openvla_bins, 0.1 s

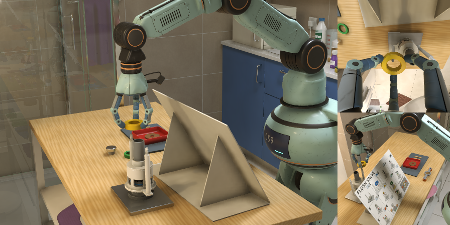R -102 27 1495, 2 95 31, -10 31 -94, 52, tips 0 -34 146, 30 17 147, -29 17 147. Base. Camera 695, -2 -95 -30

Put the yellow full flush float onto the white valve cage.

131 134 117 128 128 128 67 128 128 128 128 128 128 128 128 128 128 128 128
